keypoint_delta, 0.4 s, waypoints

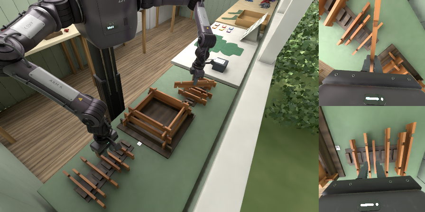R -199 703 355, 0 100 1, -53 0 -85, 22. L 266 656 836, 1 100 1, 13 1 -99, 9. Base. Camera 850, 4 73 68, 100 -5 0

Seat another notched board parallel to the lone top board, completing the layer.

R413541395501500500501500500 L423484376504500510493500489 B500500500
